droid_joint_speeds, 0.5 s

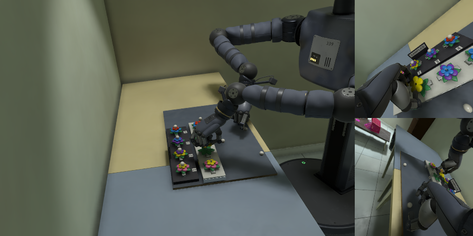R joints 84 40 -103 123 -134 54 -124, 449 -39 29, 0 0 -100, 75 66 0, 29, tips 16 16 107, 16 78 108, 6 43 74, -10 41 66, -21 39 59. L joints 79 22 -84 77 53 -63 47, 670 45 61, 0 0 -100, -97 25 0, 18, tips 17 -23 107, 17 -68 108, 7 -44 67, -10 -41 60, -21 -40 55. Torso joints 562. Camera 1059 810 667, -31 -82 -49, -91 40 -9

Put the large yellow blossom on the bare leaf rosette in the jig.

[-0.02, 0.00, -0.01, -0.01, -0.02, -0.01, 0.00, 0.87, 0.004, 0.023, -0.001, 0.004, -0.022, 0.000, 0.000, 0.000, 0.000, 0.000, 0.000, 0.000, 0.000, 0.000, 0.000, -0.02, -0.02, -0.01, -0.02, -0.05, 0.00, 0.06, 0.83, 0.000, 0.000, 0.000, 0.000, 0.000, 0.000, 0.000, 0.000, 0.000, 0.000, 0.000, 0.000, 0.000, 0.000, 0.000, 0.000]
